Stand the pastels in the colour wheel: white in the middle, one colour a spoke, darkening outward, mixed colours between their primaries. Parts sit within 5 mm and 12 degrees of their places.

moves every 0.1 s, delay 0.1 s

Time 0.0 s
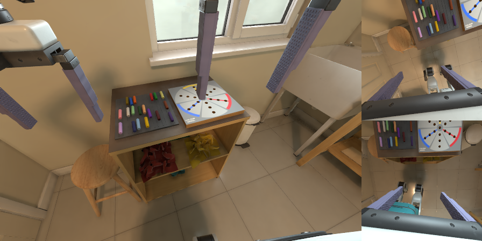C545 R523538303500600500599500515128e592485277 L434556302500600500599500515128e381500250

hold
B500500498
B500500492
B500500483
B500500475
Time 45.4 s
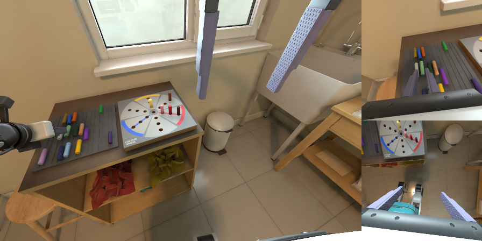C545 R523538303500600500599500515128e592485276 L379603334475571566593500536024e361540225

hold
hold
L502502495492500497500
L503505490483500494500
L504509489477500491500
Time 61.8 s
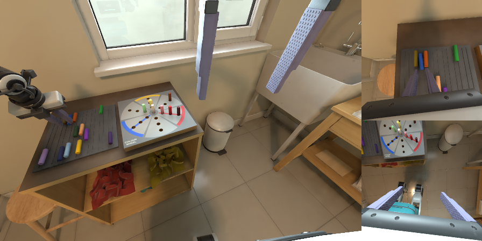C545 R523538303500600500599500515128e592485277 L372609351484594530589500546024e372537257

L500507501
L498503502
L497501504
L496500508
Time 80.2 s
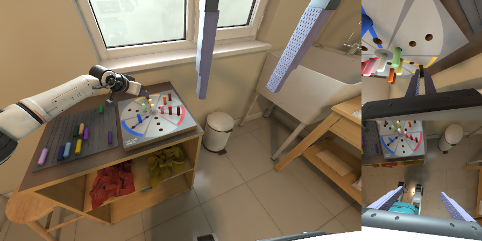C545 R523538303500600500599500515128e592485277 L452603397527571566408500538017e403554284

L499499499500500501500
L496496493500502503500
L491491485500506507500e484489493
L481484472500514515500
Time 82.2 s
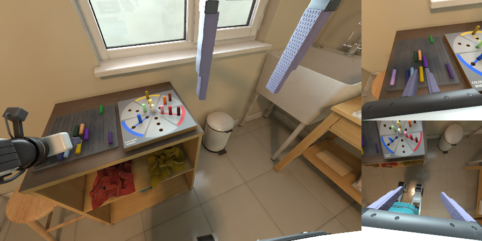C545 R523538303500600500599500515128e592485277 L400603321474571566593499538024e361540229

hold
L500500500
hold
hold
L500505500
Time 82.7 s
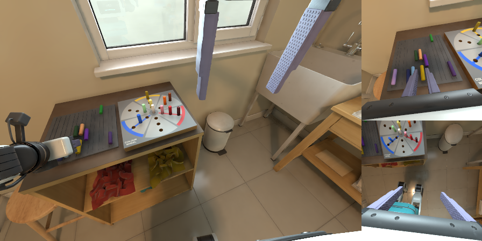C545 R523538303500600500599500515128e592485277 L399604320473570566593500537024e361541228

L500510500
L500513500499500500500
L500513500
L500510501
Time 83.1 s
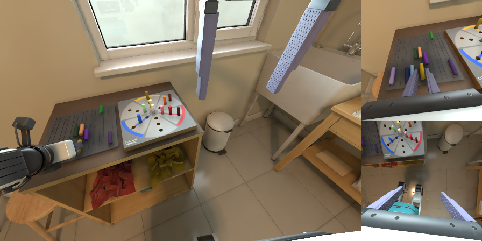C545 R523538303500600500599500515128e592485277 L399608320473571565593501537024e361541229

L500507500500500500486
hold
hold
hold
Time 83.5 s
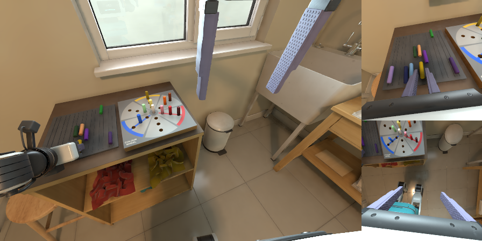C545 R523538303500600500599500515128e592485277 L399611321473571565593501537024e362542230

hold
L500500500
L500499500500500499500
L502494502500499498496
L504487506499496496500
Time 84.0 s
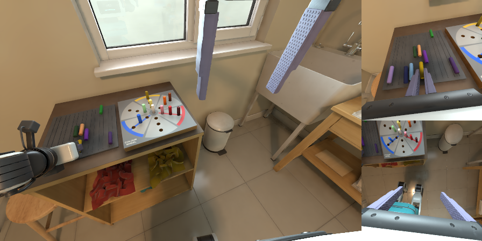C545 R523538303500600500599500515128e592485277 L399611320474571565593500537014e362542230

L512479517497489488500
L520472529496482479500
L529470540494475471500e516479547
L537472547493470465500e523482553
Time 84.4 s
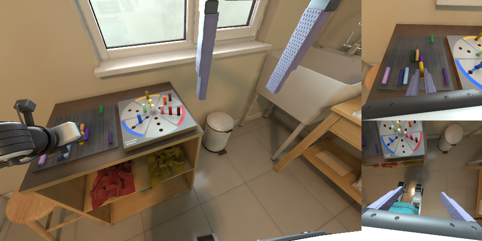C545 R523538303500600500599500515128e592485277 L404602328477578559584485552013e364539239

L542479551493468462500e526491550
L543490551493468461500
L543498552493467461500
L544503553493467460500
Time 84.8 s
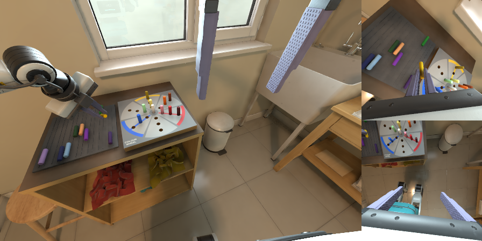C545 R523538303500600500599500515128e592485277 L422592350501590543533459585013e375534262

L544506553493466461500
L543507552493466462500
L541508548494468464500
L536509543495471467500
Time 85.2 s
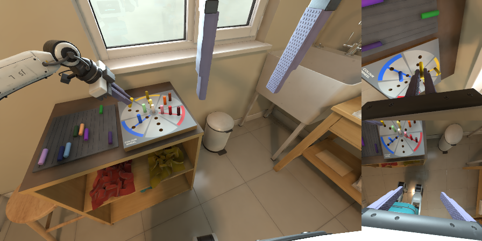C545 R523538303500600500599500515128e592485277 L442594373534585540464472589013e390541277

L526508533497478476500
L516508521498486485500
L506506510499493492500
L501504503
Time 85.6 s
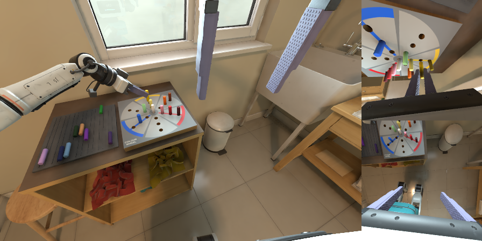C545 R523538303500600500599500515128e592485277 L455596388549572549431499572013e399549283

hold
hold
hold
hold
L499503499
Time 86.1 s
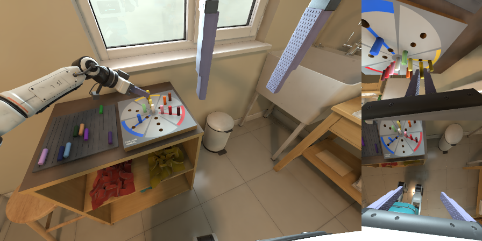C545 R523538303500600500599500515128e592485277 L455597388550571550429500571013e399550283

L499506499
L499511500
L500513500
L500512500
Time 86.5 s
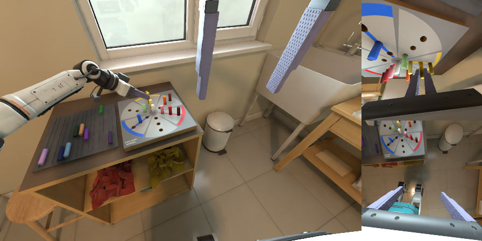C545 R523538303500600500599500515128e592485277 L455601388550571550429500571013e399553283

L500510500500500500511
hold
hold
hold
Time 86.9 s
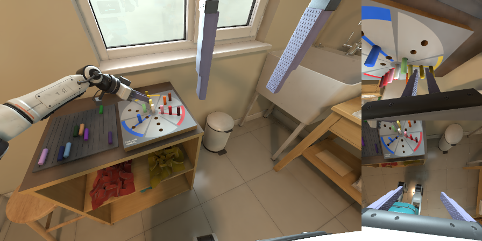C545 R523538303500600500599500515128e592485277 L455604388550571550429500571024e400554283

L499499499500500501500
L494494495501502504500
L487488488501507508500
L474479476503515517500
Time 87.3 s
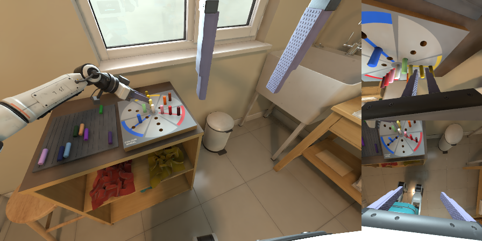C545 R523538303500600500599500515128e592485277 L453602387549572549431497573024e398553282

L462472466505523527500
L455475461506529535500
L453483459506532539500e477469481
L454491459506533541500e478474479
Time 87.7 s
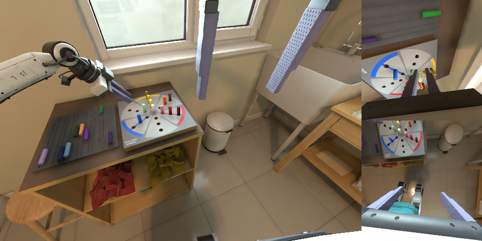C545 R523538303500600500599500515128e592485277 L434591369526588541478464591024e386539274

L456496459506534541500e478479476
L457503460506534541500
L457508460506534541500
L459516460506533541500
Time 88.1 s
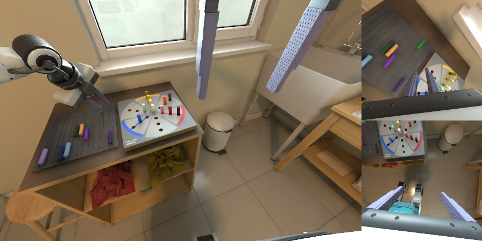C545 R523538303500600500599500515128e592485277 L415592352491588546549463579024e375532261

L462520463506532539500
L468522468505528534500
L476522474504522527500
L487517484502513517500
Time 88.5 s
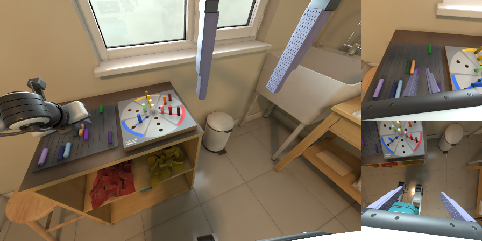C545 R523538303500600500599500515128e592485277 L402600339473575561586491550024e367535248

L494511493501506508500
L498505498
hold
hold
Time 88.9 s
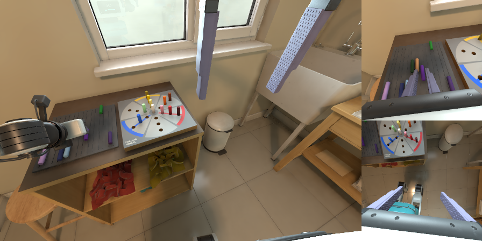C545 R523538303500600500599500515128e592485277 L399604335470570565591500542024e365538243

hold
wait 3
L499500501
hold
hold
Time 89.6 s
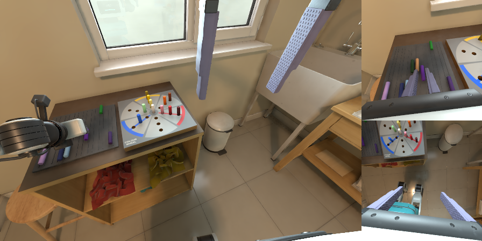C545 R523538303500600500599500515128e592485277 L399604336470570564591500542024e365538243

hold
L501505500
L501511500
L501514500
L500513500
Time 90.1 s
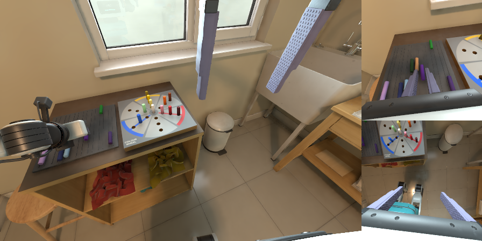C545 R523538303500600500599500515128e592485277 L399607336470570564591500542024e365540244

L500510500499500500500
L500506500499500500486
L500503500
hold
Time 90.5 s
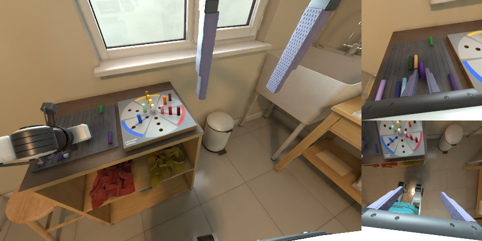C545 R523538303500600500599500515128e592485277 L399611336470571564591501542024e366541245

hold
L500500500
hold
L500499500500500499496
L502494501500499498500
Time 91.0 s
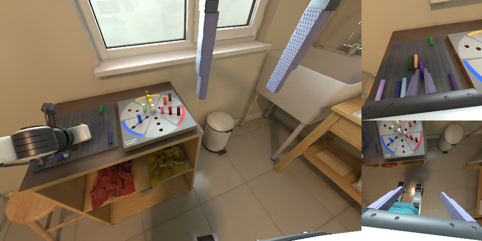C545 R523538303500600500599500515128e592485277 L399611336470571564591501542014e366541245

L507486502499496495500e502491504
L520476505496487485500e507485516
L535467509493478474500e513483527
L549462512491472465500e518482532
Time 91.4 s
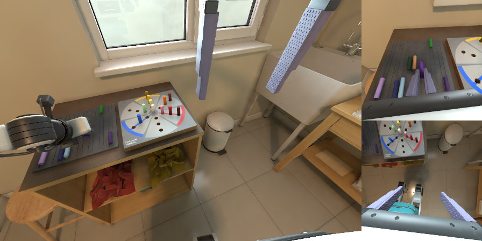C545 R523538303500600500599500515128e592485277 L405603337474578557583487555013e369535251

L559460513490468459500e520482531
L564463512490466456500
L565470512490465456500
L565487512489465456500
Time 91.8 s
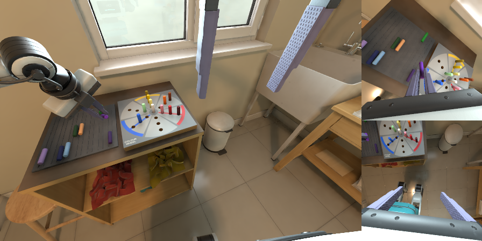C545 R523538303500600500599500515128e592485276 L428587342500592540537463585013e375530261

L566502513490465456500
L564515512491466458500
L559523511491469461500e500530501
L545526508493476469500
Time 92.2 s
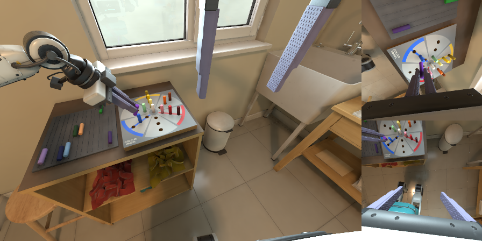C545 R523538303500600500599500515128e592485276 L456586348540584536466477591013e380537268

L530525504496484479500
L515519501499492490500
L504513500500498497500
hold
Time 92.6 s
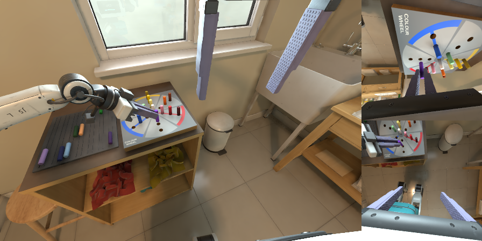C545 R523538303500600500599500515128e592485277 L471596351556571543439500579013e381548268

L499503499
hold
hold
L500500500
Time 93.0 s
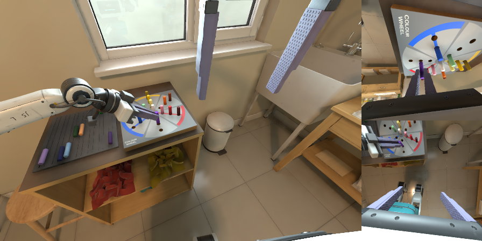C545 R523538303500600500599500515128e592485277 L471598350556571543439500579013e380548268

hold
L500501500
L500503501
L500507501
L501512500
L500512499
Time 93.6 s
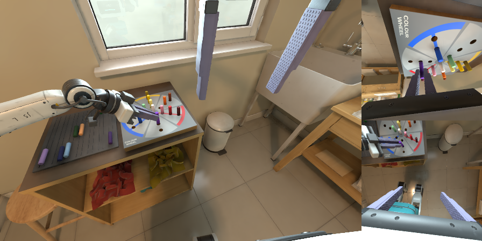C545 R523538303500600500599500515128e592485277 L471599351556571543439500579013e381549268

L499510500
L500506500500500500511
L501503500
hold
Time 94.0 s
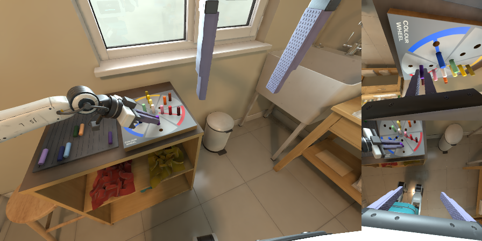C545 R523538303500600500599500515128e592485277 L471604351556571543439500579013e381551268

hold
L496496499500501502500
L488490496501504505500
L474480493504510512500
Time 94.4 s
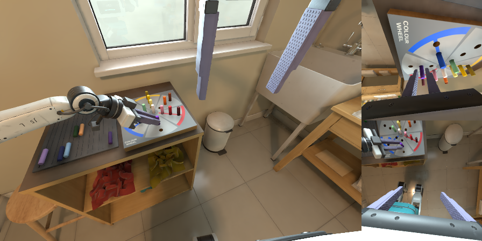C545 R523538303500600500599500515128e592485277 L470603350555572542440499580024e380550267

L457469489506518522500
L445466487508525530500
L438470488509530536500
L436480490510531539500e495470491
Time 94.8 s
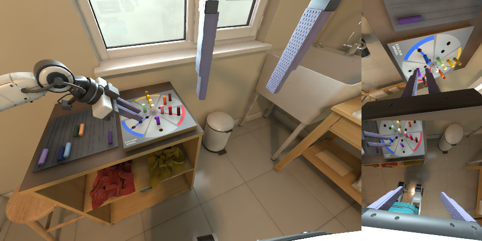C545 R523538303500600500599500515128e592485277 L453592346542583537465477591024e376541264

L437490492510532540500
L438501492510532540500
L439510492510532540500
L440517492510532540500
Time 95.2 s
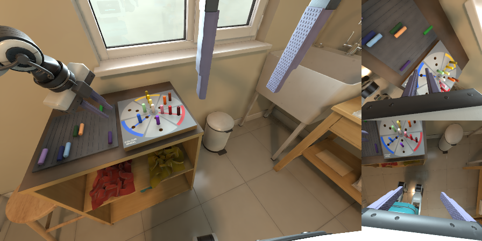C545 R523538303500600500599500515128e592485277 L426586342507592540530460587024e373532258

L443523491510531540500
L449526492509528536500
L459526493508524530500
L472522495506518522500
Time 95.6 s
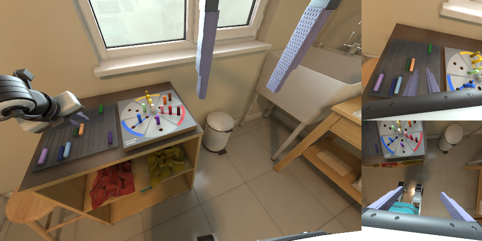C545 R523538303500600500599500515128e592485277 L401596338478579557582484554024e366536244

L485516497503509512500
L494509499501503505500
L499504500500501501500
hold
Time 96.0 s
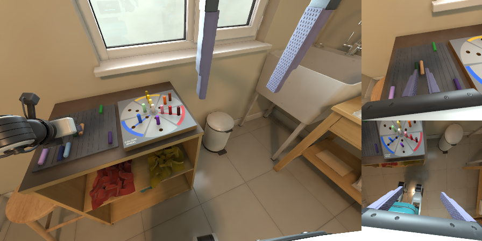C545 R523538303500600500599500515128e592485277 L393603337473570565592500538024e363540237

hold
L501502496492499497500
L502505492483499493500e503489509
L504509490477500490500e505487515
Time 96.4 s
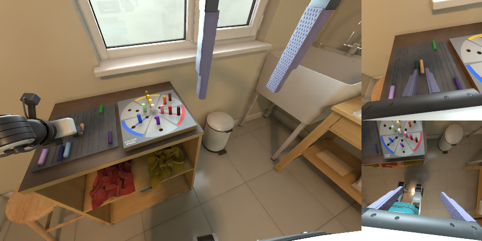C545 R523538303500600500599500515128e592485277 L393604336474574562592501538024e363539238

L504512490474501489500e509488523
L503514495476501490500e511493527
L502513499480500492500
L502510499489500495500
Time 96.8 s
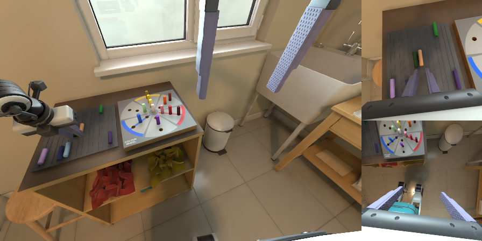C545 R523538303500600500599500515128e592485276 L394609333488595528593500537024e368534249

L501507500
L498504503
L496501508500500500500
L494500515
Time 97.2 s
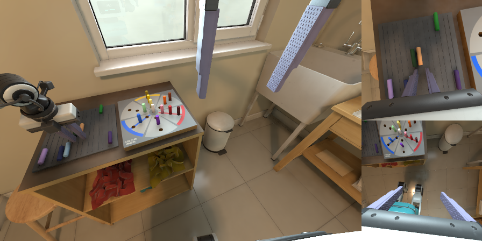C545 R523538303500600500599500515128e592485277 L394612334491597522593500537024e369535252

L494500518
L494500515503500502500
L496499509507499503500
L496498504517499507500
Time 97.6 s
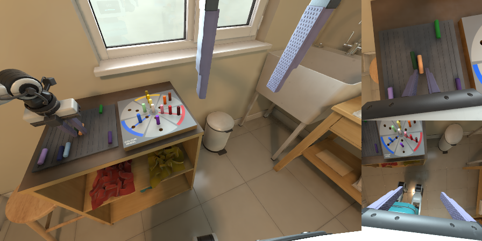C545 R523538303500600500599500515128e592485276 L392612340491597523593500537024e371535255

L497497502525500511500
L499497502527500511500
L500497504525500509500
L500498504517501506500
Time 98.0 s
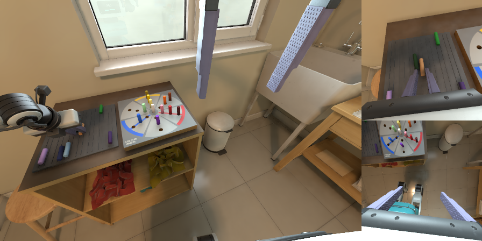C545 R523538303500600500599500515128e592485277 L390611341478582552592501538024e366538245

L500498503509501504486
hold
hold
hold
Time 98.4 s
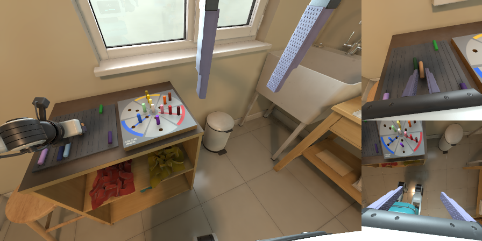C545 R523538303500600500599500515128e592485276 L391610342473571565593500537024e364541241

L500499501
L501493501500499499500
L505486503500497496496
L516476509499491490500
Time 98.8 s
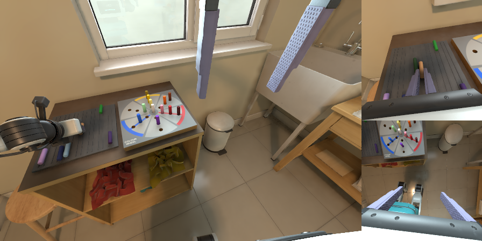C545 R523538303500600500599500515128e592485276 L391609342474571565593500538014e364540241

L529467515497484483500
L542460521496477475500e518480538
L550458524496473469500e525478543
L555461526496471466500
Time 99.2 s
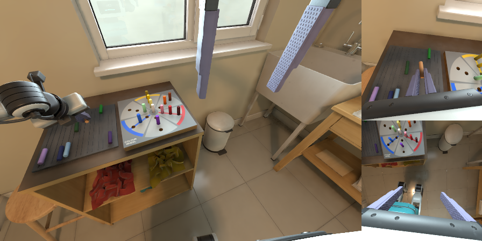C545 R523538303500600500599500515128e592485276 L403595349479579557578479558013e369535252

L558469526496470465500
L559480527496470465500
L560490527496470465500
L560499527496469464500
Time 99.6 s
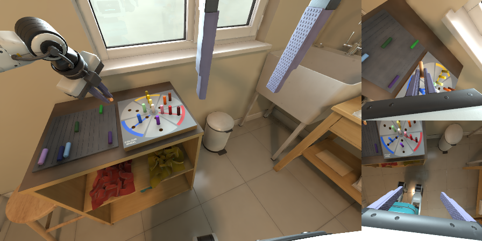C545 R523538303500600500599500515128e592485277 L428582360500589546525456586013e383530270

L560503527497469464500
L557505525497469465500
L553508523496469465500
L544515519497472468500
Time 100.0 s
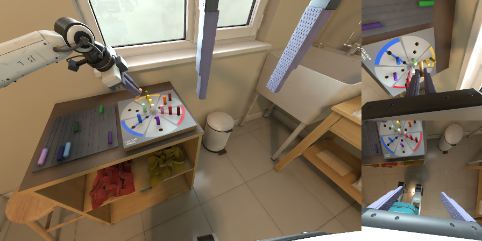C545 R523538303500600500599500515128e592485276 L455582372526585546460466585013e394536280

L532522514498475472500
L517526507499482479500
L505527502499489486500e493518494
L500522500500495493500e495510496
